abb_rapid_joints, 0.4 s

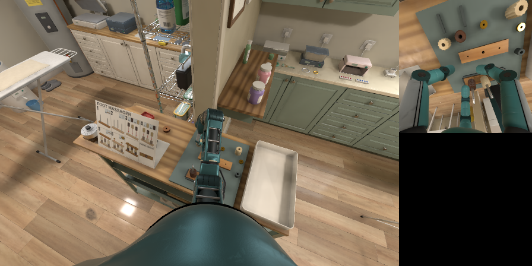R joints -1 30 82 18 -77 154, 598 39 192, -1 0 -100, -88 -48 1, 49, tips 0 -33 152, 28 16 152, -29 17 152. Torso joints 839. Base. Camera 104 9 886, 60 7 -79, 12 -99 0
MoveAbsJ [-0.7,30.4,81.7,17.9,-76.9,153.7], vmax, fine, tool0;
g_MoveTo 49.3;
Set_thumb [0.0,-32.6,151.9];
Set_index [28.4,16.4,151.9];
Set_middle [-28.8,16.6,152.5];
Set_torso [839.0];
Set_base [0.0,0.0,0.0];

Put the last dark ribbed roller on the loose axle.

MoveAbsJ [1.4,41.0,59.6,18.9,-65.1,150.7], vmax, fine, tool0;
g_MoveTo 49.4;
Set_thumb [0.0,-32.5,151.9];
Set_index [28.0,16.0,151.9];
Set_middle [-28.3,16.2,152.4];
